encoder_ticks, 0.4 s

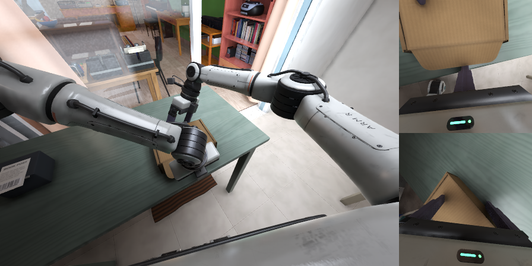R joints 85 11 -93 52 116 -77 -12, 546 6 863, -19 42 -89, 69 -58 -43, 128. L joints 104 2 -115 112 78 -61 129, 362 -58 837, 24 -11 -96, 24 -96 17, 0. Torso joints 333. Base. Head -12 49. Camera 146 -16 1299, 65 -14 -75, -21 -98 0
3012,2175,985,2635,3367,1176,1914,128,3232,2068,741,3320,2932,1352,3516,0,333,0,0,2048,1911,2601

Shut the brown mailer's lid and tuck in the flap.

3041,2183,996,2654,3368,1152,1939,127,3275,2106,771,3302,3004,1341,3435,0,332,0,0,2048,1910,2601
